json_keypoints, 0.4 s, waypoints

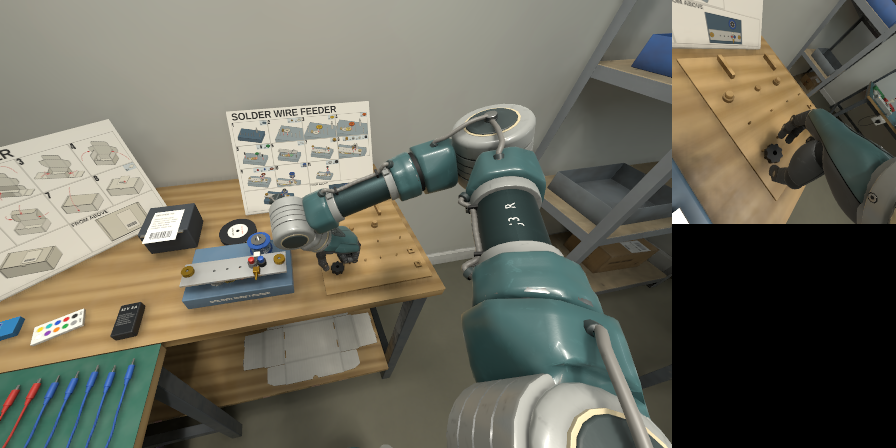R 458 -249 50, 0 0 -100, 7 -100 0, 44, tips 15 17 124, 24 76 126, 6 76 125, -10 40 66, -21 39 59. Base. Head -31 44. Camera 123 -46 553, 61 -37 -70, -52 -86 0
{"arm": {"points": [457.9, -248.7, 169.6, 455.7, -216.8, 49.6, 460.4, -280.4, 49.5], "thumb": [14.9, 17.4, 124.2], "index": [23.8, 76.3, 125.6], "middle": [6.2, 76.2, 125.3], "ring": [-10.0, 40.1, 66.0], "little": [-21.0, 39.3, 59.3]}, "base": [0.0, 0.0, 0.000], "head": [-0.542, 0.768]}

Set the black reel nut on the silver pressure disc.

{"arm": {"points": [458.9, -250.8, 145.6, 456.9, -219.1, 25.6, 461.4, -282.5, 25.6], "thumb": [15.0, 17.5, 124.3], "index": [23.8, 76.1, 125.6], "middle": [6.4, 76.6, 125.3], "ring": [-10.0, 40.0, 66.1], "little": [-21.4, 39.3, 58.6]}, "head": [-0.541, 0.769]}
